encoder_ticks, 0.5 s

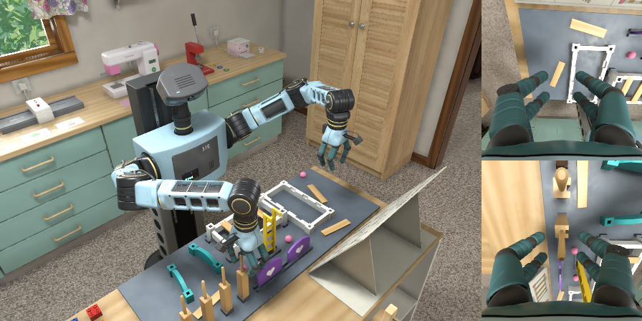R joints 120 22 -111 61 -62 97 35, 566 -166 146, 0 -1 -100, -100 0 0, 47, tips 19 -32 131, 19 32 131, -19 32 131, -19 -32 131. L joints 133 49 -111 82 -65 107 -57, 485 297 201, 0 0 -100, 3 -100 0, 39, tips 19 28 131, 19 -27 131, -19 -27 131, -19 27 131. Torso joints 445. Base. Camera 1069 -591 923, -63 53 -57, 66 75 -4
3419,2303,788,2739,1339,3149,2442,47,19,-32,131,19,32,131,-19,32,131,-19,-32,131,3565,2602,789,2976,1314,3262,1400,39,19,28,131,19,-27,131,-19,-27,131,-19,27,131,445,0,0,2048

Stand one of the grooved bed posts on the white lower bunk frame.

3413,2322,757,2781,1351,3103,2459,28,19,-22,131,19,22,131,-19,23,131,-19,-21,131,3565,2602,789,2975,1314,3262,1400,39,19,27,131,19,-28,131,-19,-28,131,-19,27,131,445,0,0,2048
